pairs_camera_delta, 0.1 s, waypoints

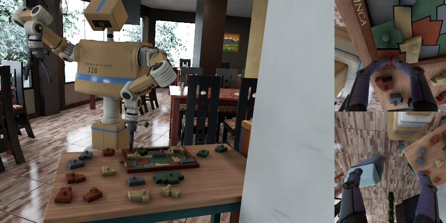R -628 -159 1255, -5 97 24, 94 12 -30, 126, tips 0 -74 146, 0 74 147. L -186 184 1320, -7 98 20, 16 21 -96, 10, tips 0 12 146, 0 -14 146. Base. Camera 1261, 5 -97 -23

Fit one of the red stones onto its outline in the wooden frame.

R: position x=+0 y=+0 z=+0 rotation rx=-0.1 ry=+0.0 rz=+0.0 | L: position x=+0 y=-4 z=-1 rotation rx=-0.1 ry=+0.0 rz=+0.0 grip=+1 thumb thumb_x=+0 thumb_y=+1 thumb_z=+0 index index_x=+0 index_y=-2 index_z=+0 | base forward=+1 left=-1 turn_left=+0.0
